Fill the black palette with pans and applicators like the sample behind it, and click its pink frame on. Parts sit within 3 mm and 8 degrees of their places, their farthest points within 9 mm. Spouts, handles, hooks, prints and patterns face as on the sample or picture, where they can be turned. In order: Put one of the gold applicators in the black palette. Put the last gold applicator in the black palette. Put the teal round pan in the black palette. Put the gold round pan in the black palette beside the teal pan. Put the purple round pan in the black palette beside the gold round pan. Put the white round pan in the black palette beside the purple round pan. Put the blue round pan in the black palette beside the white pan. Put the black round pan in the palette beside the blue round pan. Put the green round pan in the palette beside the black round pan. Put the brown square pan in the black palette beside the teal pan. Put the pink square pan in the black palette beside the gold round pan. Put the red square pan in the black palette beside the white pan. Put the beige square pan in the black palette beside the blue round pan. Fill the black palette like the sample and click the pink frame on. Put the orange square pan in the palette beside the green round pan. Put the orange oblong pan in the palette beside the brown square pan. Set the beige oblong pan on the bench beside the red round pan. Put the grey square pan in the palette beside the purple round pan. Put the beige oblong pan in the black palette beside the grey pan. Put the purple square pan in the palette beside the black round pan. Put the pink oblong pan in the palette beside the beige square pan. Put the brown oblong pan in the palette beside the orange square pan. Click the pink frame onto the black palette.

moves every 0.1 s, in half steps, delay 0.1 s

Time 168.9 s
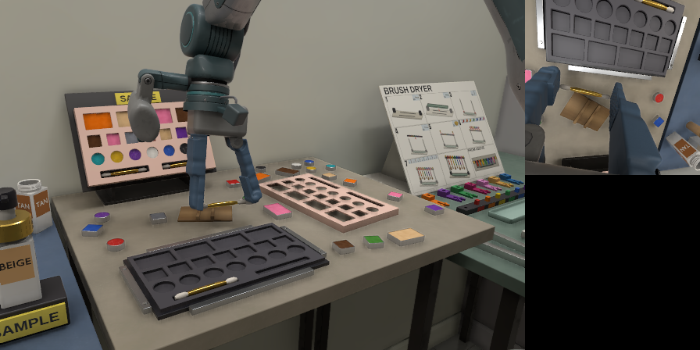C517 R481561400496597476410486458076e531446353

R560498414500488498500
R558498414500488498500
R560504414500488500500
R556512417500490500500
R550514426498492499500
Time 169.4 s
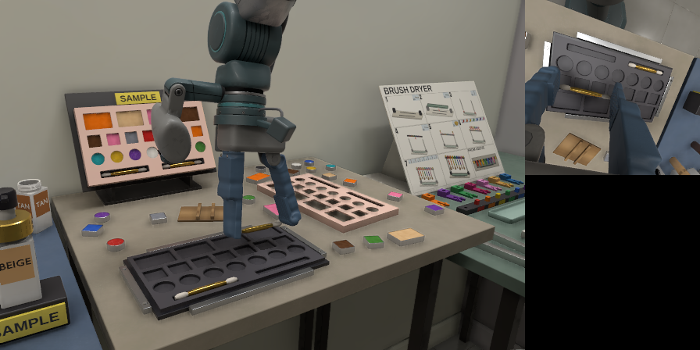C517 R496562378499597476415486449076e541436339

R540510443498492499500
R526506461
R517504475500496500500
R509502488
hold
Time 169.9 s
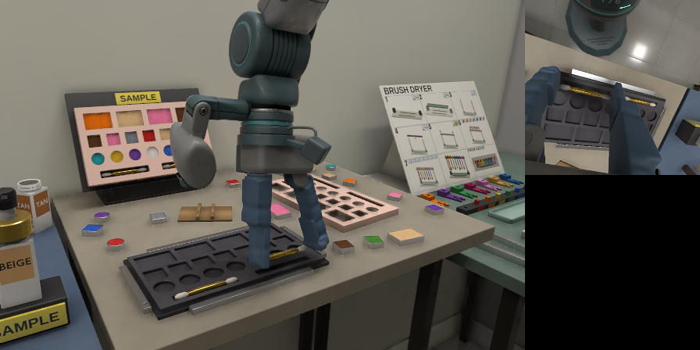C517 R504564367500597475418486445076e545433332

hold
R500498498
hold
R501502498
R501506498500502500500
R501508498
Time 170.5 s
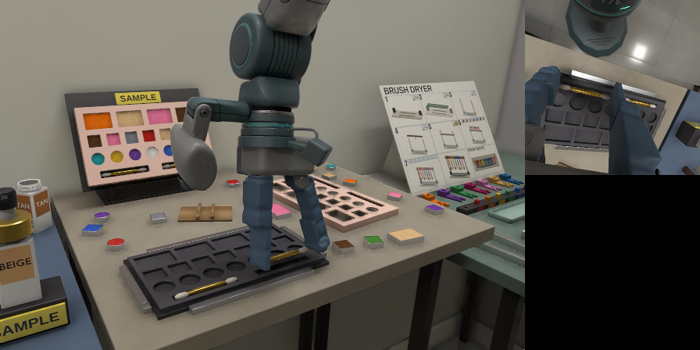C517 R504565367500597475418486445076e545433332

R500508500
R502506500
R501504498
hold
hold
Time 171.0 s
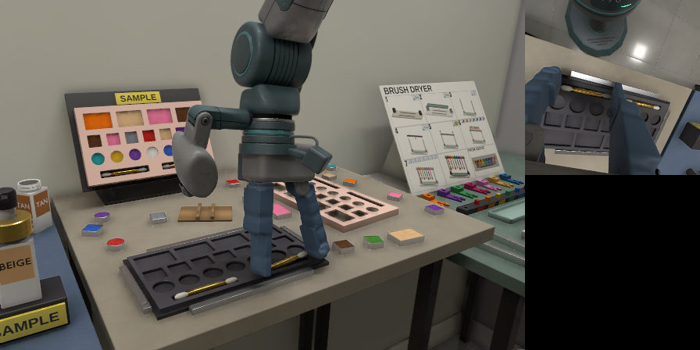C517 R504567367500597475417486446074e544433333

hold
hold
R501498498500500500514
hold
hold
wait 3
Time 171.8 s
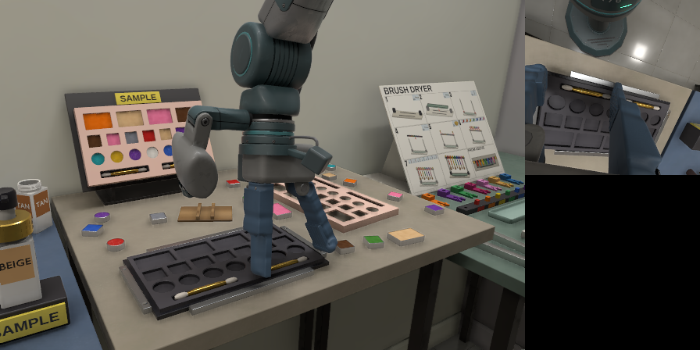C517 R504567367500597475417486446088e544433333

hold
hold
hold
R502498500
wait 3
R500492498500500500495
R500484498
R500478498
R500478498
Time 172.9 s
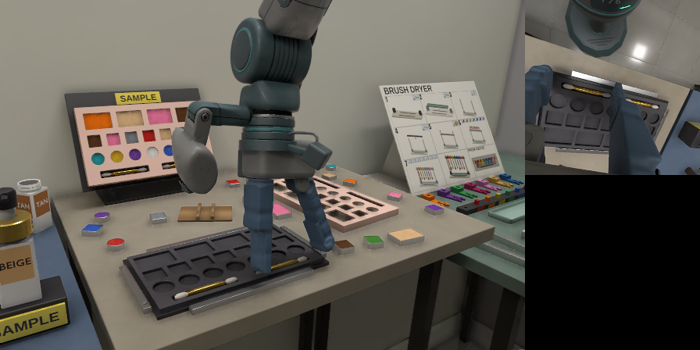C517 R504565367500597475417486446083e545433333

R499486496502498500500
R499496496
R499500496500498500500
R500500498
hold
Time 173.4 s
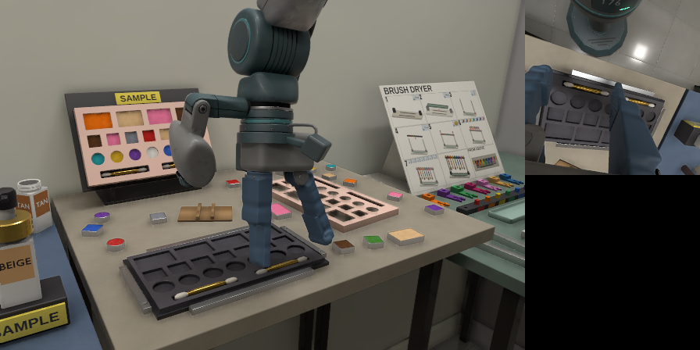C517 R504563367501597475418487445083e546433331

hold
R505488513500504502460
R512480534503510503460
R522482569505522505460
R531492595508532506500
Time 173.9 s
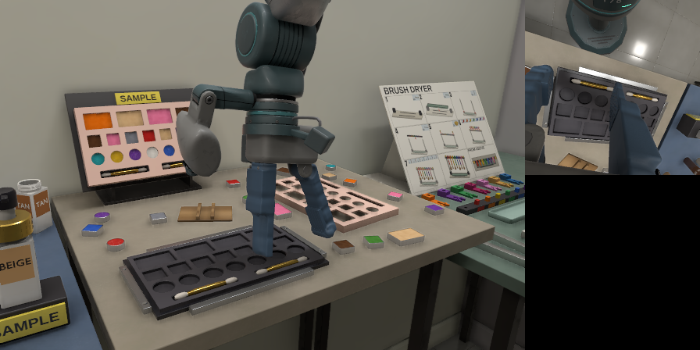C517 R505561372498597476416486448076e547432331

R535498611508536506464
R535498613510536506500
R535498613510536506500
R535496613512536505500
R535498613512536505500
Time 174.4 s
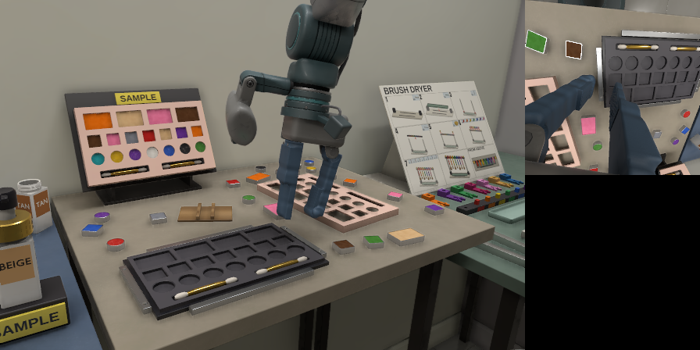C517 R514561400486598485404483476029e551435342

R533498613513536503500
R533498613513536503500
R533496613513536501500
R535496613513536501500
R535496613513536501500
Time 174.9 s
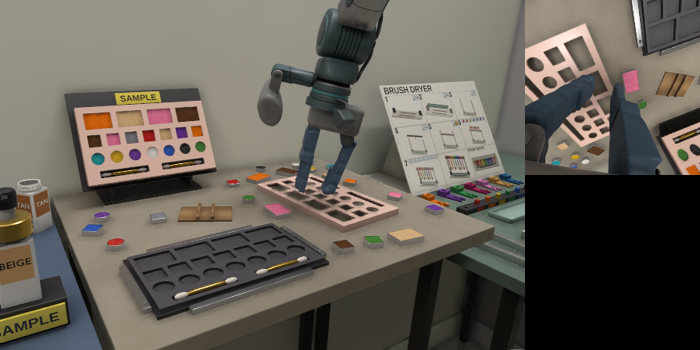C517 R522561429481598499402481505029e554440354

R535498613513536501500
R533498613513536501500
R533498613514536499500
R533496613514536499500
R533496611514536499500
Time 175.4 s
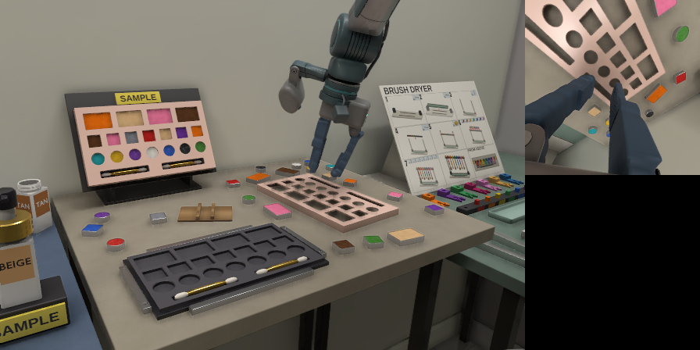C517 R531561459482597514408479533029e556448367

R533500613514536497500
R533506613514536497500
R530512610512534497500
R526512594511530495500
R522510575509524496500
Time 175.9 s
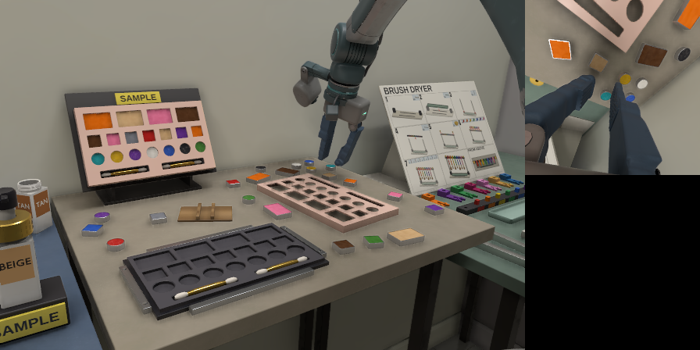C517 R539563487491596527422476557029e557461381

R514506550507516496500
R509504531506510499500
hold
R500496502
R500496498
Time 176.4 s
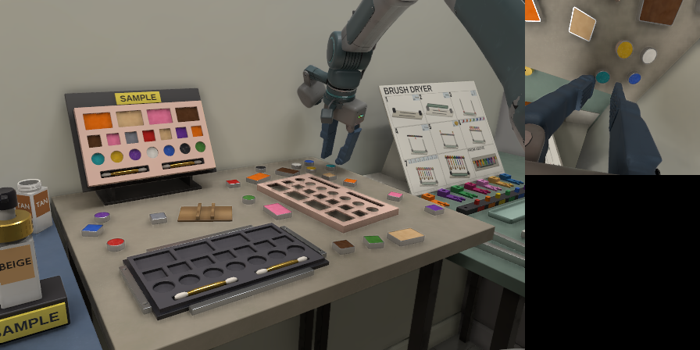C517 R542565497495595532428475564029e556470387

hold
hold
R503500495
R505504495
R507508496
R505510497
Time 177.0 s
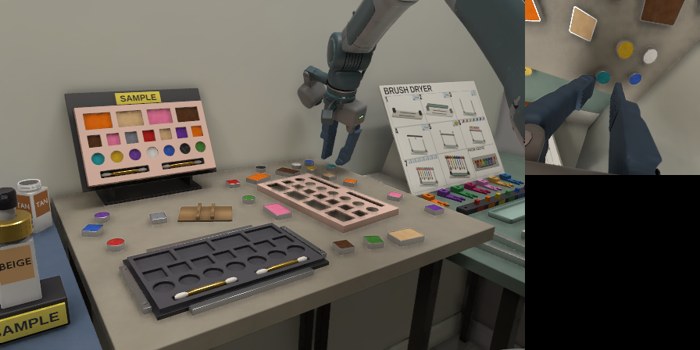C517 R542566497496595532428475564029e556470387

R505510497
R503508497
R501506498
hold
hold
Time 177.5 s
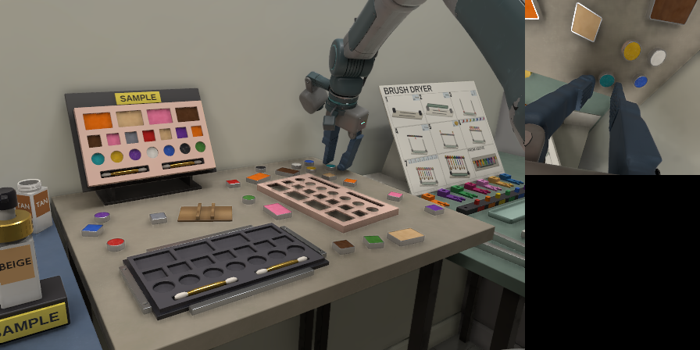C517 R543569497495595532428475564029e557471388

R501496496500500500489
hold
R501498498
hold
hold
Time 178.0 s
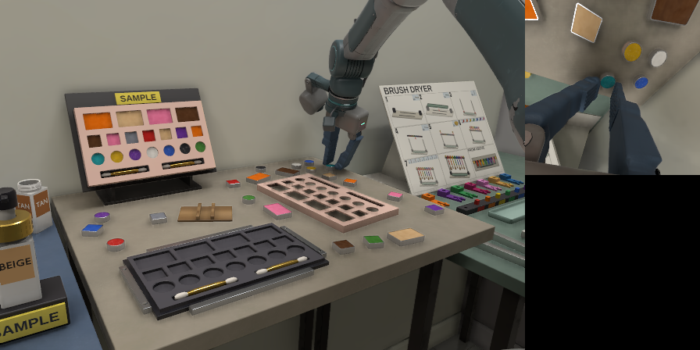C517 R543569497496595532428475564021e557471388

hold
R500490498500500500496
R499480494
R494470483502496500500
R484464467502492500500
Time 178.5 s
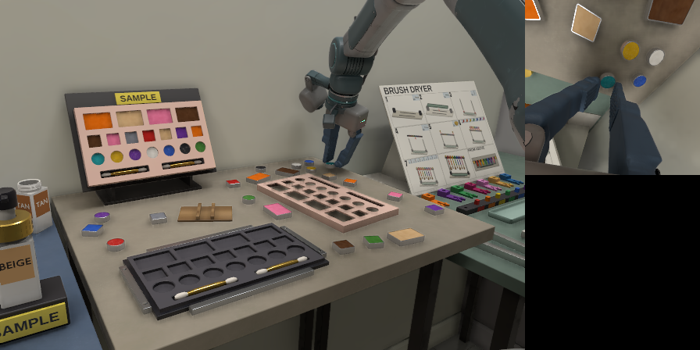C517 R543567497495595532428475564021e557471388

R469464438500484500500
R455470412498476500500
R447482397500472500500
R445492396500472500500
R445498398498472500500
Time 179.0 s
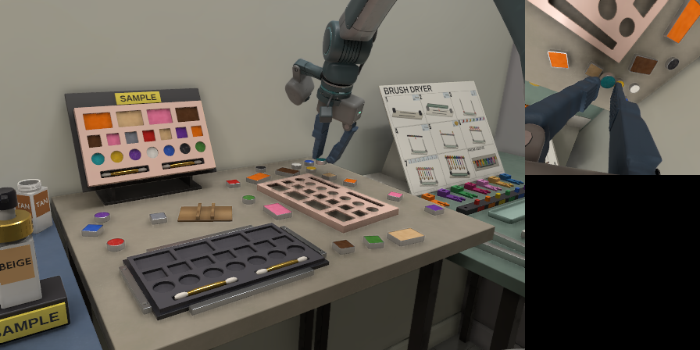C517 R533561478490594532417475550021e555457376

R445498398498472500500
R445498398498472500500
R445498396498472500500
R447498397498472500500
R447496397498472500500
